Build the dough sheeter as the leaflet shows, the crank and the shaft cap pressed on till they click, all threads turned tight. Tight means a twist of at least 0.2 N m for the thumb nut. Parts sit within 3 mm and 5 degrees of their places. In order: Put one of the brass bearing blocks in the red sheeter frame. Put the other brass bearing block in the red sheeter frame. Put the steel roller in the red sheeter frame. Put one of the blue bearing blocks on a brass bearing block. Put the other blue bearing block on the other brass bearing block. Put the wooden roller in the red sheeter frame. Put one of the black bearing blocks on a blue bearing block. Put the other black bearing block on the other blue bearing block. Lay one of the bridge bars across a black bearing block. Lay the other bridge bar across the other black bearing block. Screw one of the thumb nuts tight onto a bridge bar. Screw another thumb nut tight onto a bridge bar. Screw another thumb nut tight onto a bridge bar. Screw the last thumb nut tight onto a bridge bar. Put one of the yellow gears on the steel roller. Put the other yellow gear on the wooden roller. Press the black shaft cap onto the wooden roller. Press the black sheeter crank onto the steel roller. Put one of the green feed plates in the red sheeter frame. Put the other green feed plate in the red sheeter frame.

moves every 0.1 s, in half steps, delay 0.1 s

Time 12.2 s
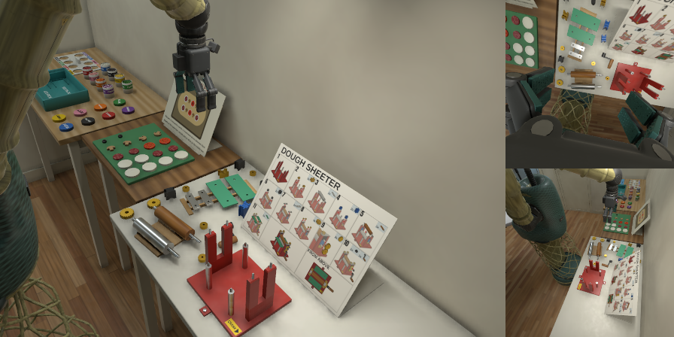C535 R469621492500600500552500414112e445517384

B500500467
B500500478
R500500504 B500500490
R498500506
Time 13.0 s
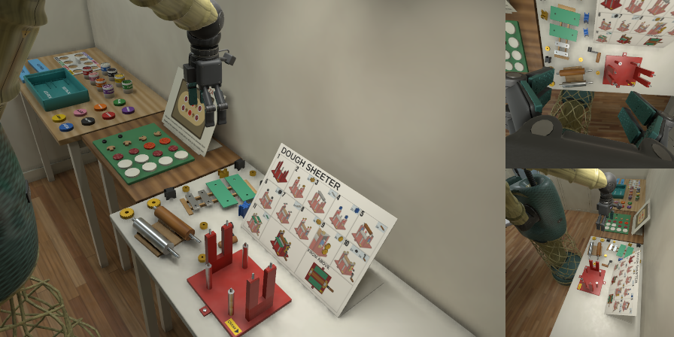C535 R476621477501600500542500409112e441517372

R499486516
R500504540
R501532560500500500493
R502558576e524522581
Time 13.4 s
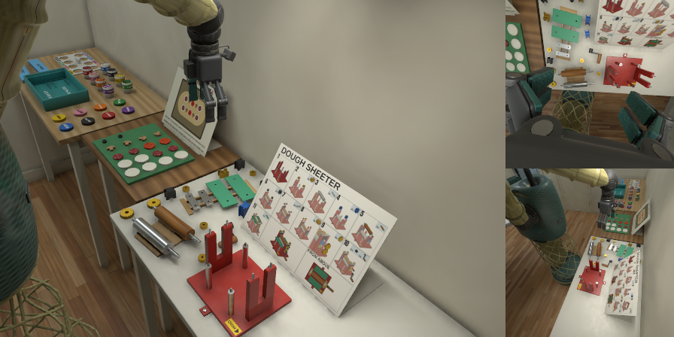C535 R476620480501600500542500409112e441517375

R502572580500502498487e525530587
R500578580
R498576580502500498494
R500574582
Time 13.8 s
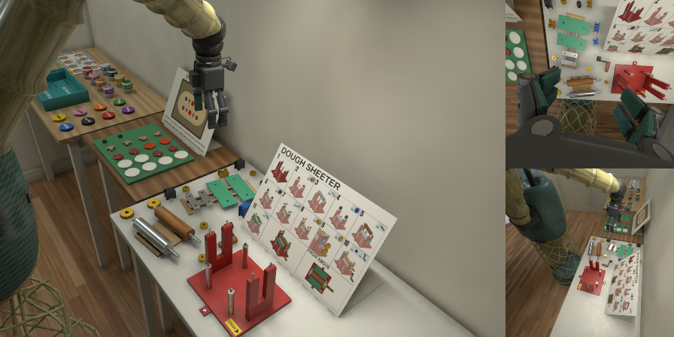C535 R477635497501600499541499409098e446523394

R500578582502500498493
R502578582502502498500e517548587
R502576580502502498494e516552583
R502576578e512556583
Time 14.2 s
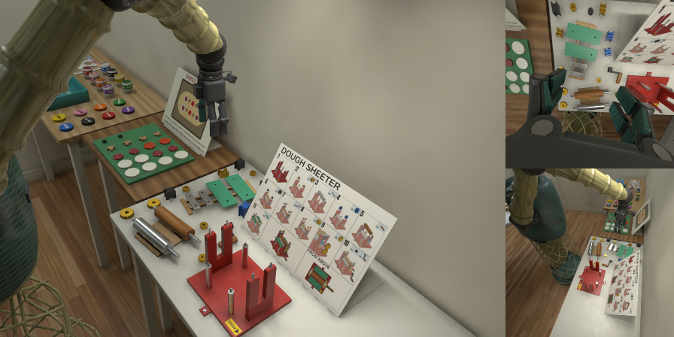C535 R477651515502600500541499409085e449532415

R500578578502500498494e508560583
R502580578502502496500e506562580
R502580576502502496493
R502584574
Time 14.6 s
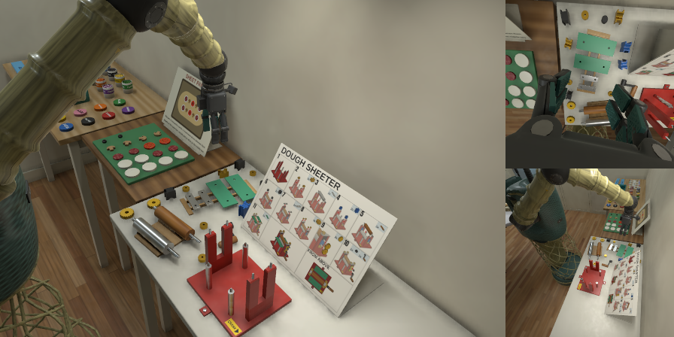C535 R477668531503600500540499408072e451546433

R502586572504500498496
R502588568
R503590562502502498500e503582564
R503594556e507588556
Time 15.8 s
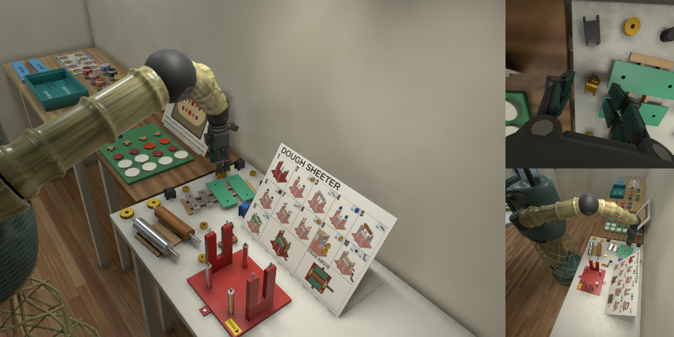C535 R478716559504600502539500408060e458591460

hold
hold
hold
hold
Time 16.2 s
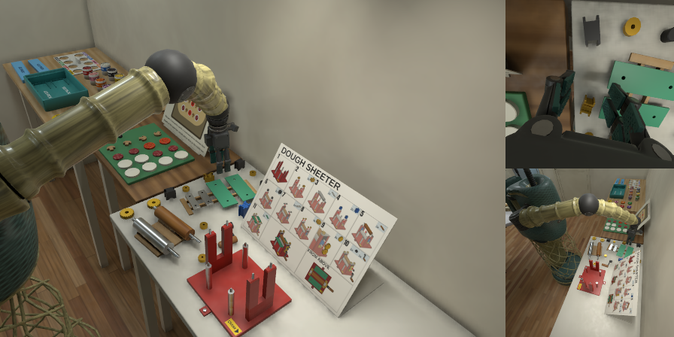C535 R479716559504600502539500408060e458591460

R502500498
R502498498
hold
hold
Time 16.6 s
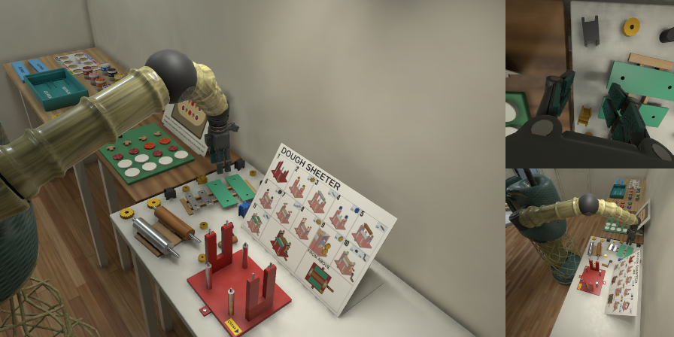C535 R479716559504600502539500408060e458591460

R498500500
hold
R494492498
R486480491
R467470480500502502500
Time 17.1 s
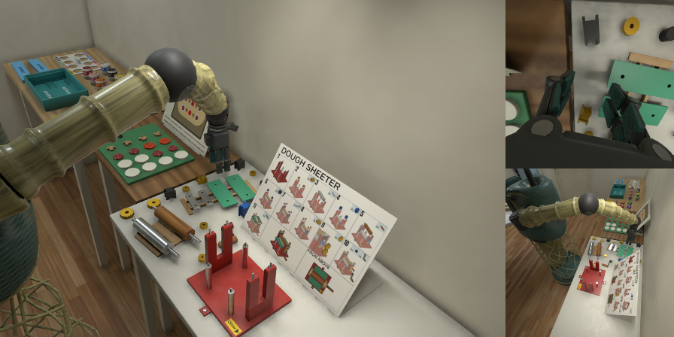C535 R478715559504600502539500408060e458590460

R440470463498506506500
R428482456496506506500e495452482
R438504463498504506500e497472490
R461522476e498494500
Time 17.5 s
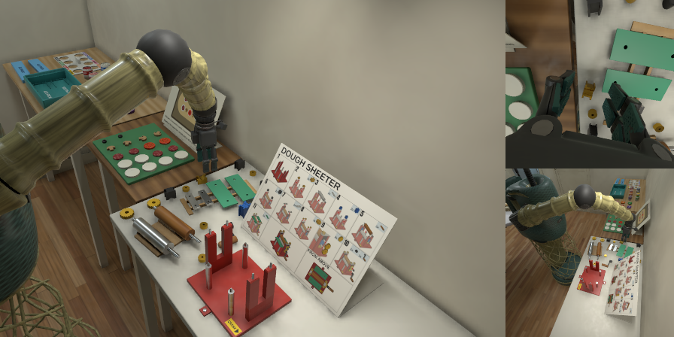C535 R466710551501600500536500407060e456580456

R483528489
R494522496
R500510500
R502502500
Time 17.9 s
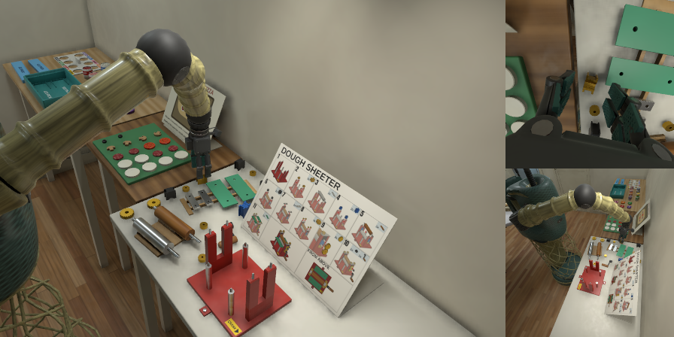C535 R462715549500600500536500407060e456580457

R500500500
R500500500
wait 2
R500504500500500496473e500502500
R498508498500498494500e500504502
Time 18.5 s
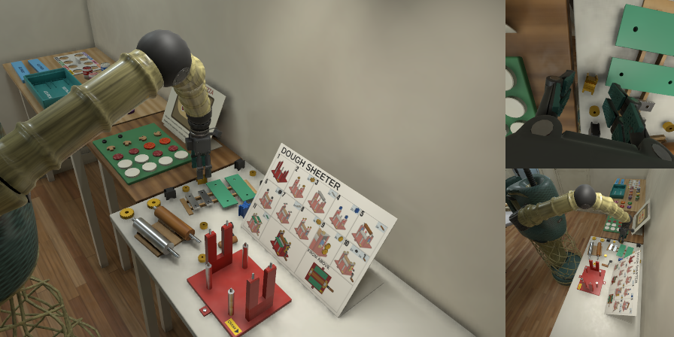C535 R462715549500600500536500407060e456580457

R498518498500498494500e506512500
R500526500502498494500e506518504
R500526500
R500520500
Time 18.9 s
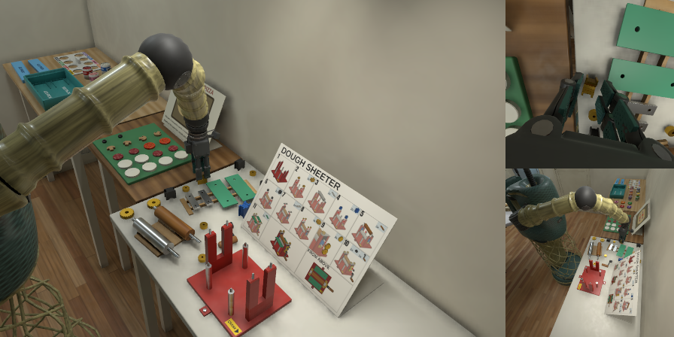C535 R462719549504600501537499407033e457583457

hold
R498502500
R498500500500500500476
hold
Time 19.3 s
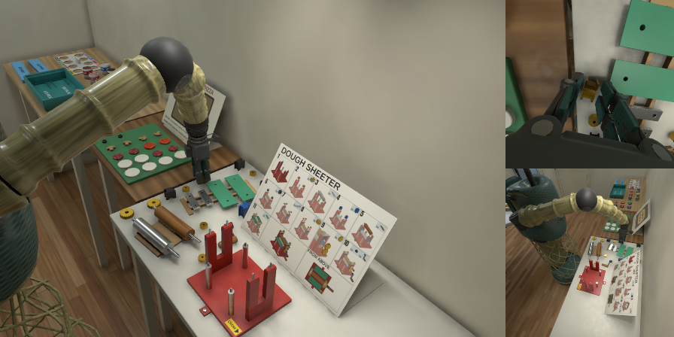C535 R462721549505600502537500407033e457584458

hold
hold
hold
hold
R500482498
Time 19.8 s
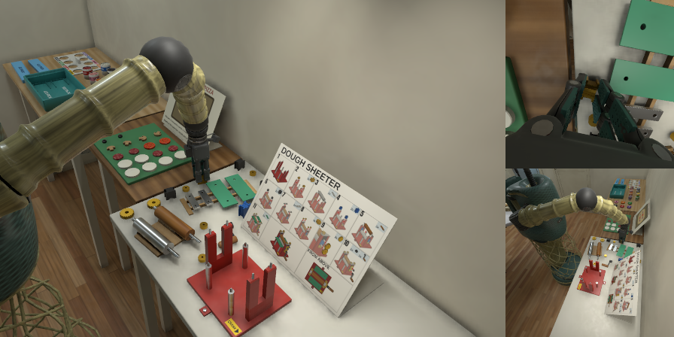C535 R462721549505600502537500407022e457584458

R500460496
R505430480
R510412462e511432448
R519408443e518426431
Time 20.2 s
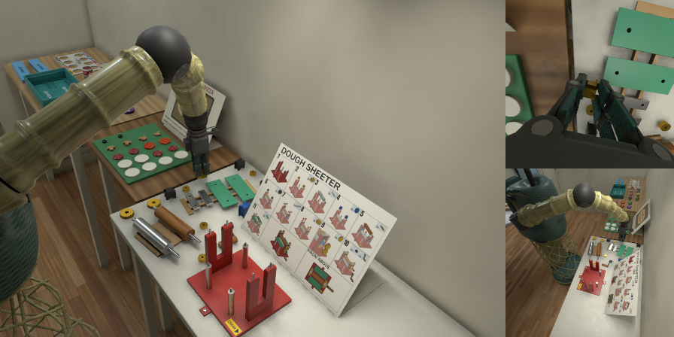C535 R463711546505600502537500407022e456578455

R524418427e520428423
R528432415498496502500e522434417
R533440410498494500500e525442411
R535448404498494500500
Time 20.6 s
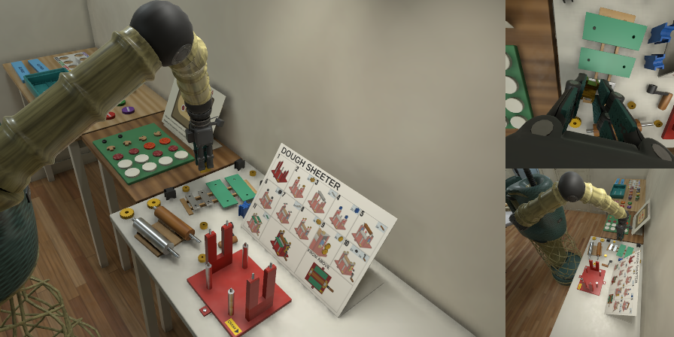C535 R468695530505600502539500408022e460562439

R537452400500492500500
R537458398500492502500e521458403
R537462400498492502500e523468401
R537466398498492500500e519472401
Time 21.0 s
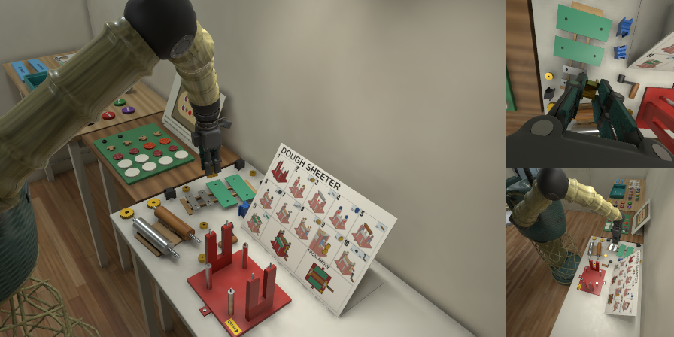C535 R476685509505600503544500410022e464551419

R540470396498492500500e515474399
R540470396500492500500e513476397
R537472398500492500500e511480396
R537472398498494500500e508484394
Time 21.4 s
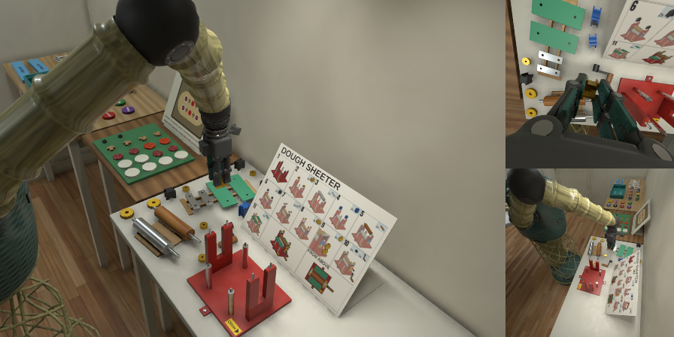C535 R484678487505600503549500413022e468545397

R540472396498494500500e504488392
R539472398498492500500e500492392
R537472398500492500500e496494392
R539472398500492500500e494498390
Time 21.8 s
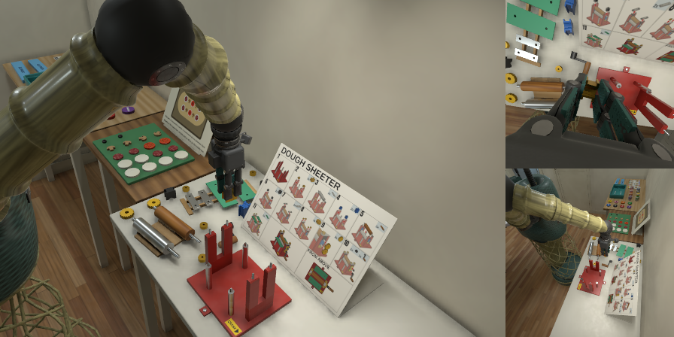C535 R493672462504600503554500416022e469542367

R539472398498492500500e490502391
R539474398498494500500e486506393
R537474398498494500500e482508393
R537476398498494500500e479512395
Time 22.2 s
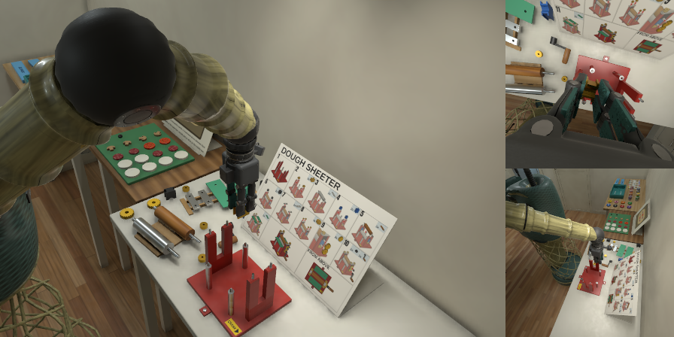C535 R501667443504600503558500419022e467543349

R540480396498494500500e477518397
R542490396e477522403
R539504400500496498500e481526413
R530526419e491528437
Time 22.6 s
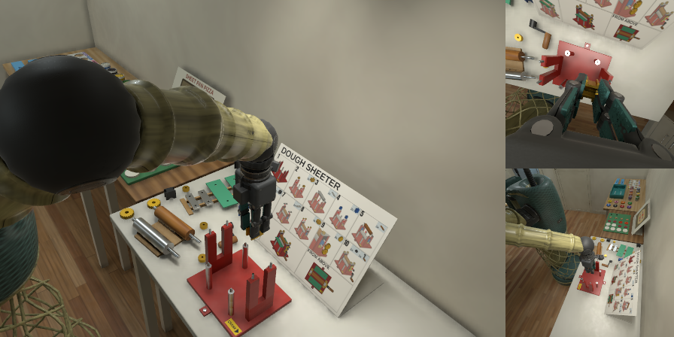C535 R509664421504600503561500421022e462547327

R521542443498500500500e502526466
R511542473e510520493
R505530490
R500516498
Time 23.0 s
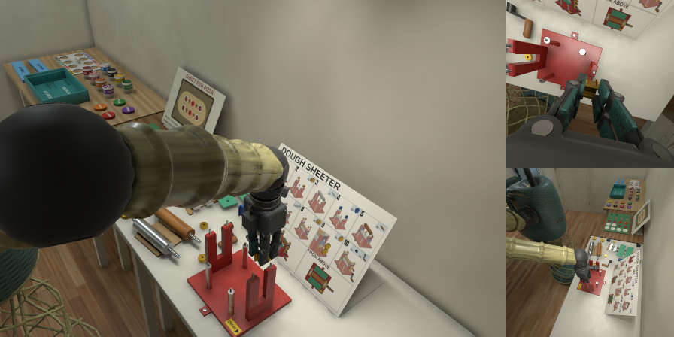C535 R513672410504600503562500421022e462553317

hold
hold
R500498504
hold
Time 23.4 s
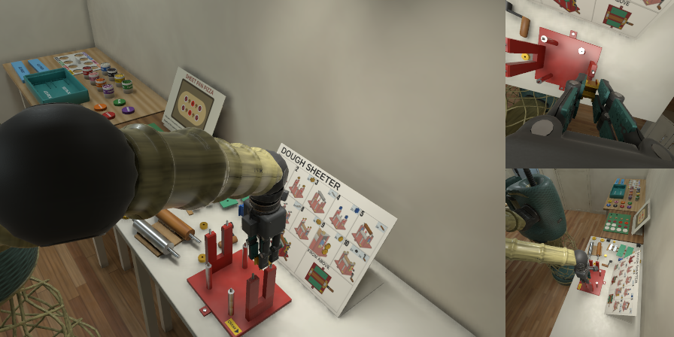C535 R513674410504600503562500421022e463553318

hold
hold
hold
R498500502
hold
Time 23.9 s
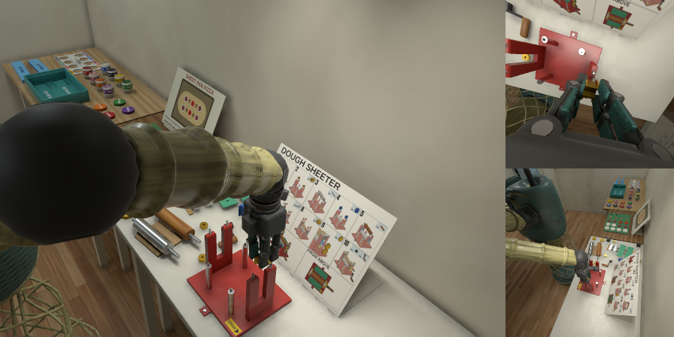C535 R513674410504600503562500421022e463553318

hold
R498498500
hold
hold
R498512500
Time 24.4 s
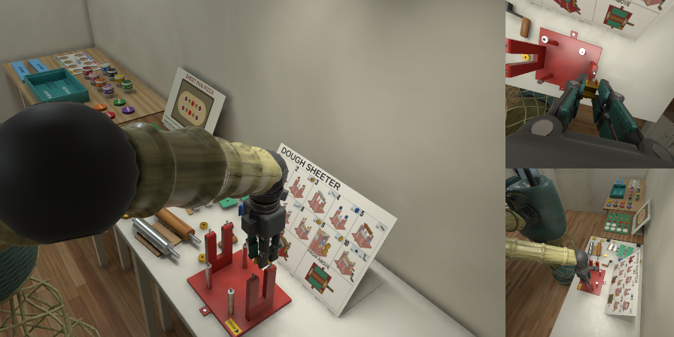C535 R513674410504600503562500421022e463553318

R498526498
R498532496500500498500
R498528496e508512500
R496522498
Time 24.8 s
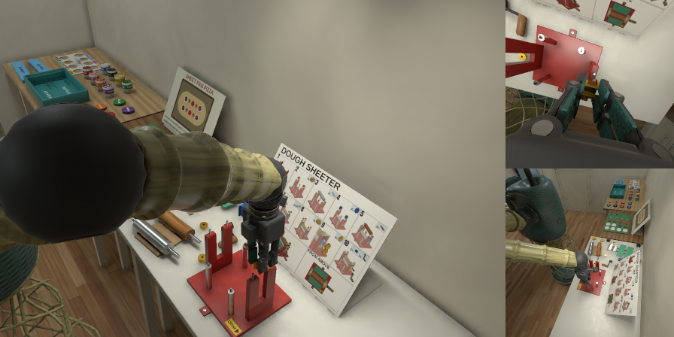C535 R513679410504600503562500421022e464554319

R498516500
R500508500
hold
R498498500
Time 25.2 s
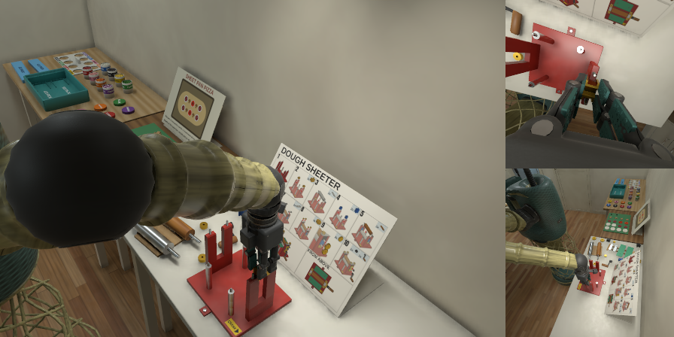C535 R512683409505600503562499421022e466556320

hold
R498500502
R498512502
R498528500
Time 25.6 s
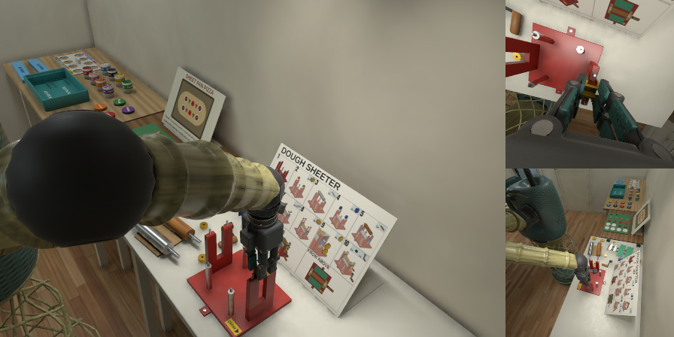C535 R512683409505600503562499421022e466556320

R500548500
R500562500e529526520
R498570500e531532522
R498566500e529528524
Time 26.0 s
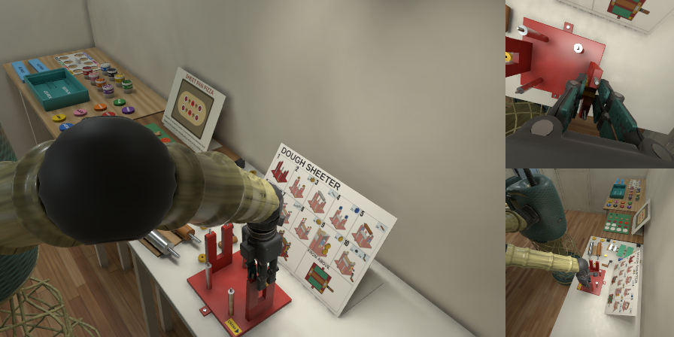C535 R513694409505600503561499421022e470559323

R498554500e523522521
R498540500e517518515
R498528500
R498516500
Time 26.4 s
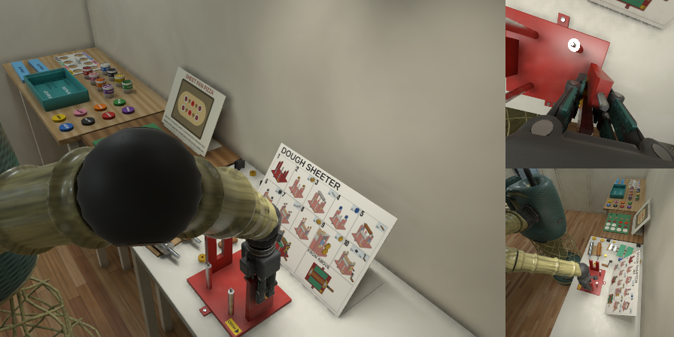C535 R513705409505600503562499421022e475564328

hold
hold
R498502500498500500510
R498500500500500500509
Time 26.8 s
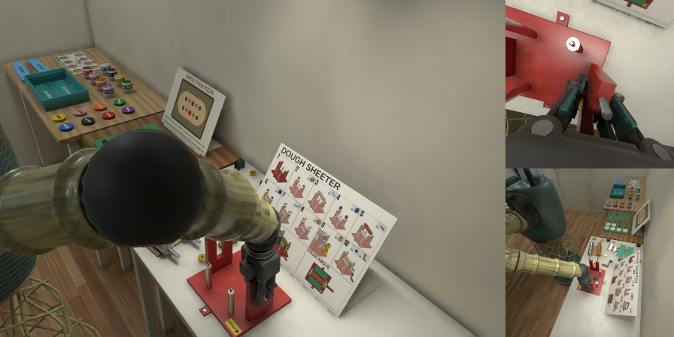C535 R513706409505600503562499421022e476565328

hold
hold
hold
R500498500
R498490500
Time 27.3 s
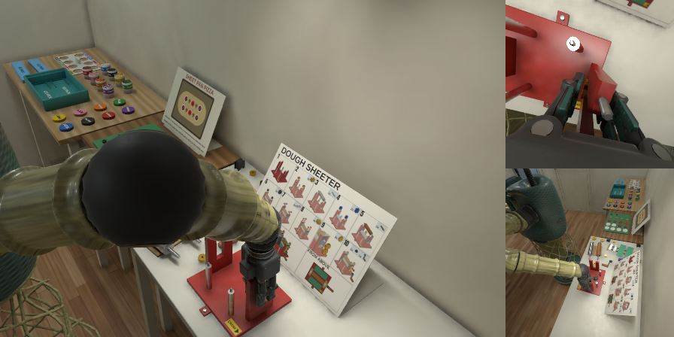C535 R513706409505600503562500421031e476565328

R498476500
R498450500
R496420500e466468468
R494396500498500500500e456462460
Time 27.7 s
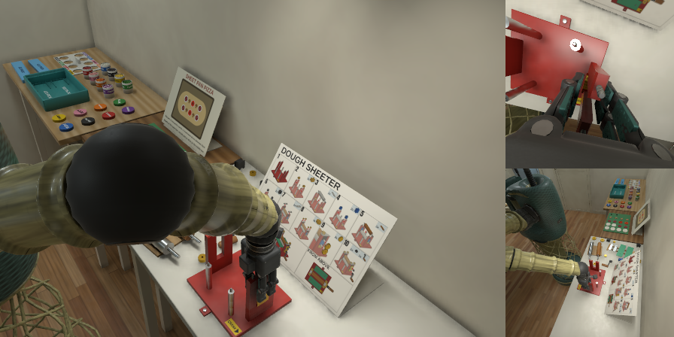C535 R512699409505600503562500421031e473562326

R492388500e454462460
R493392512e459462476
R494396530e468460494
R493412554500500502503e483462521
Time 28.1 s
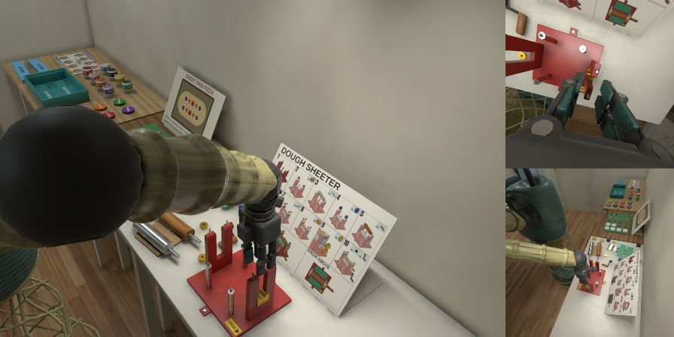C535 R511676410505600503562499421031e464554319

R492434580e501466554
R493464596e516472579
R494488606e527482596
R494504610500500500505e531492602
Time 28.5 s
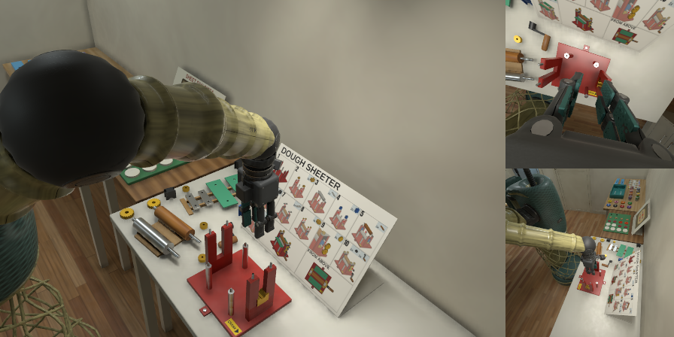C535 R509664430505600503562499421034e465546334

R494510612e531498604
R494514612500500500503e529502604
R494514612e527506604
R494516612502500500500e523510603
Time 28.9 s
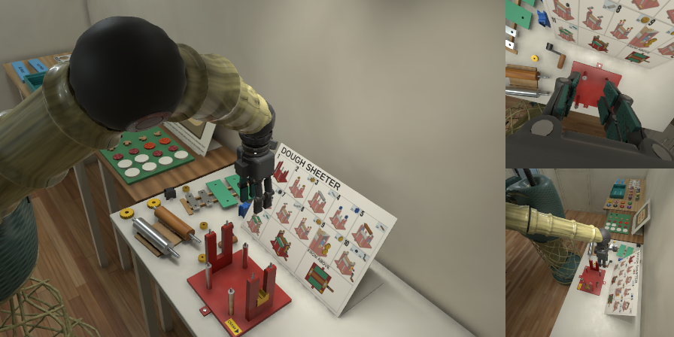C535 R508666451504600502561499421043e469545351

R494518610502500500503e519514599
R494518608502500500506e515518599
R494518610e513522599
R496518610e511524597
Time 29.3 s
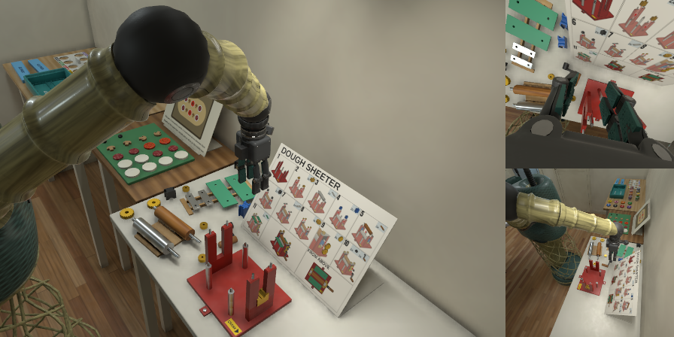C535 R507669475504600502561499421049e473548374

R496520610502500500503e509528597
R496522610502502500506e505532596
R498524608e503538594
R502528606502500498503e503544592
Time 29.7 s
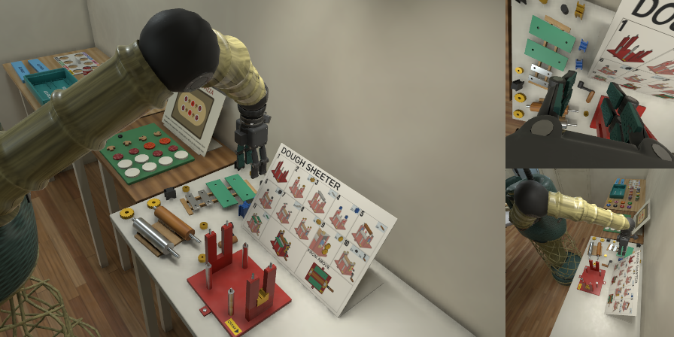C535 R506674498503600502561500421055e475554395

R507532604e501550592
R513542601e501560590
R519550597e501568588
R530562584e506578580
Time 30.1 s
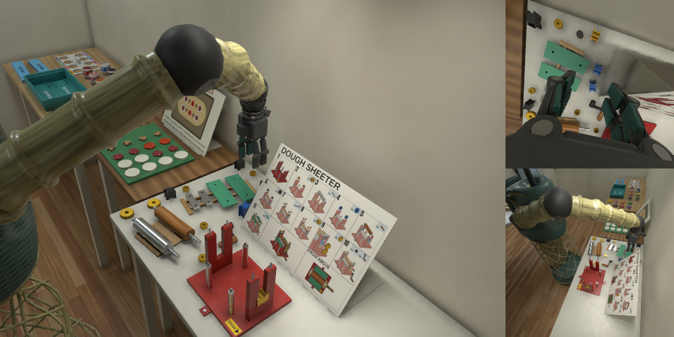C535 R508681521504600503561500421058e476565415

R541574566e509586567
R552586545e511590553
R559592527e514592541
R557590517e512588531
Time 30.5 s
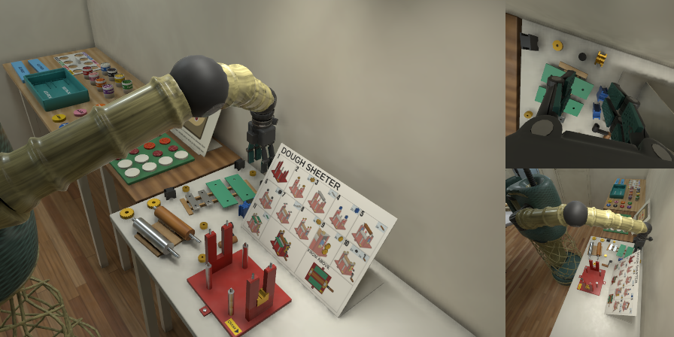C535 R516697534503600503561500421058e477584430

R550584511e511584529
R536568508
R518546503
R508524498
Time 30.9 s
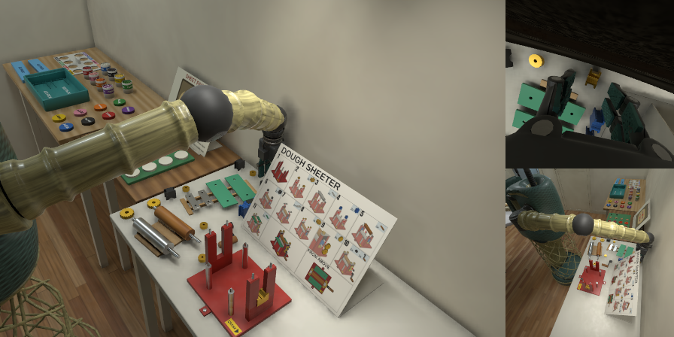C535 R525714537503600503561500421058e479601437

R502510496
hold
hold
hold
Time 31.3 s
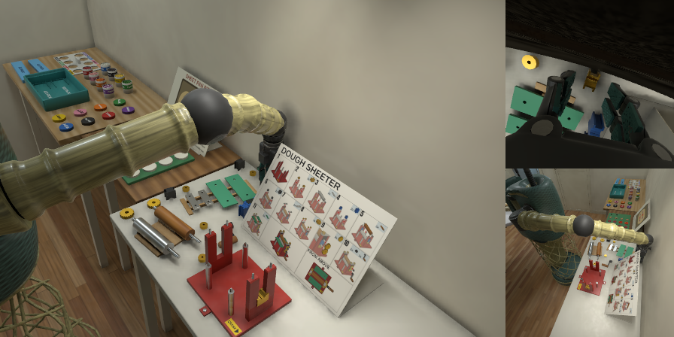C535 R525716536504600503561500421058e479603437

hold
hold
hold
R502500500
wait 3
R500502500500506500484
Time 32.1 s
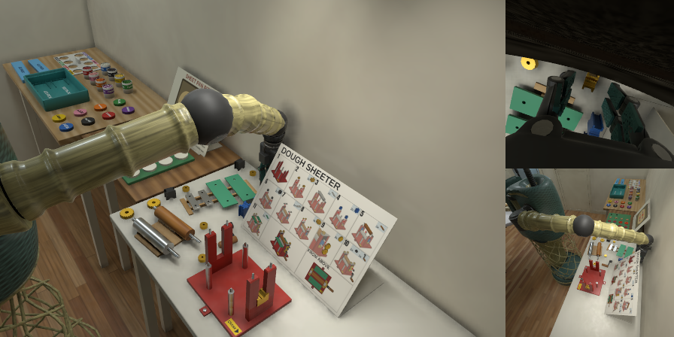C535 R526716536504600503561500421058e479603437

R502506502498510502500
R502516502498510502500
R500524502500506500500
R500522502
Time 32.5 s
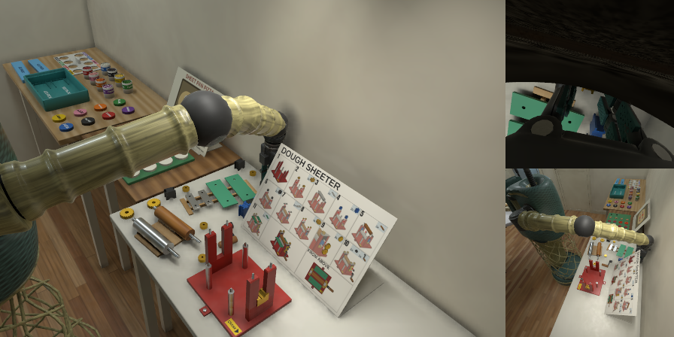C535 R526719537503600502556500417042e478605439

R502516502
R500510500500502500500
hold
hold
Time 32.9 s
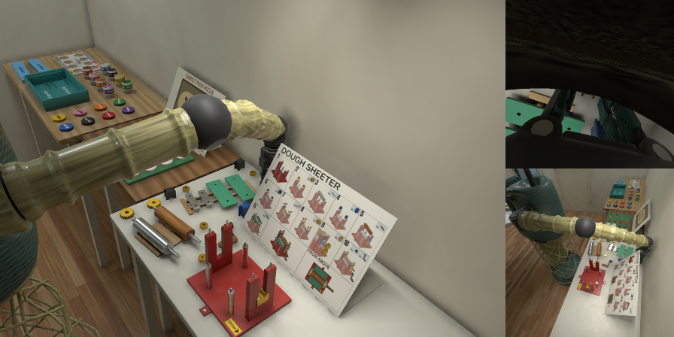C535 R526722537504600502555500417042e478608440

R500498500500500500468
hold
R500500500
hold
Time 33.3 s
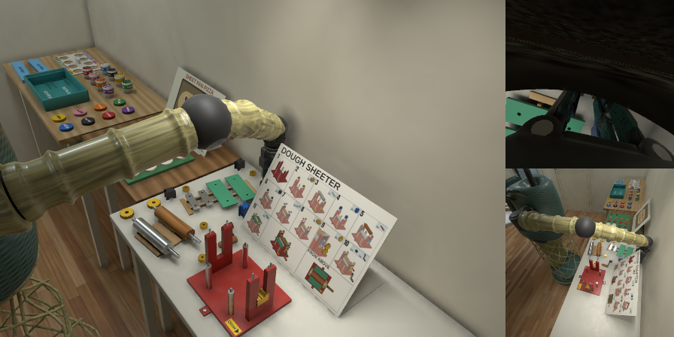C535 R526721537504600502555500417022e478608440

hold
hold
R496486498
R488472495
R462458490e501446480
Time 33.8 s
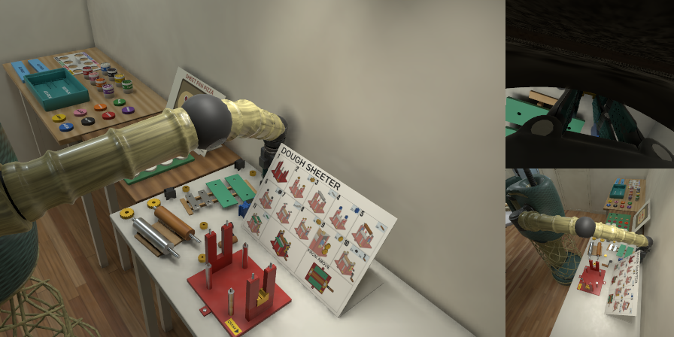C535 R526721537503600502555500417022e478607439

R435452481e499426472
R422450464500498500500e498412464
R425450448e496408454
R437450433500498502500e497410444
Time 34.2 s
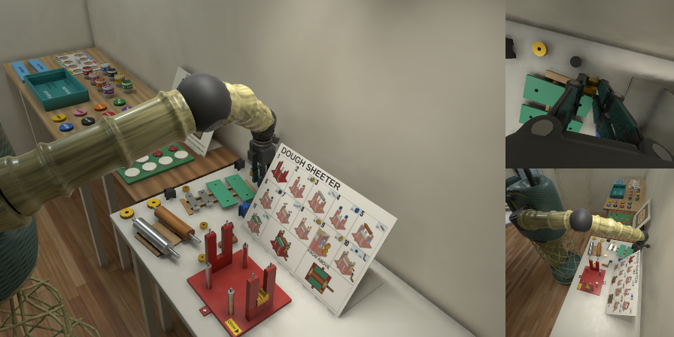C535 R514712532505600503556500417022e478592434

R450448419498498502500e497412434
R459448412498496502500e500420428
R467448408e498424422
R471448406500498500500e494428420
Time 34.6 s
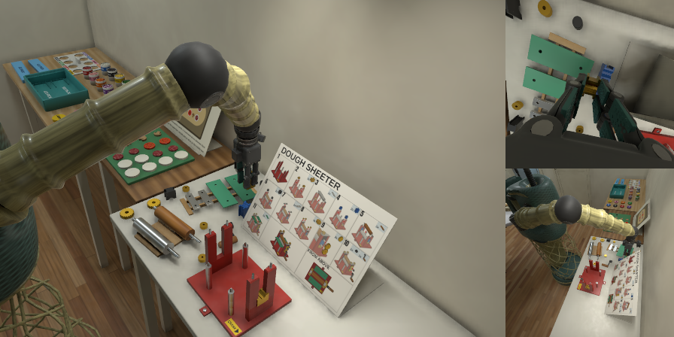C535 R503701516504600503557500418022e477573421

R473448406500498500500e492434417
R475450407498496502500e490438417
R475450405e486442415
R475450405498498500500e485444411
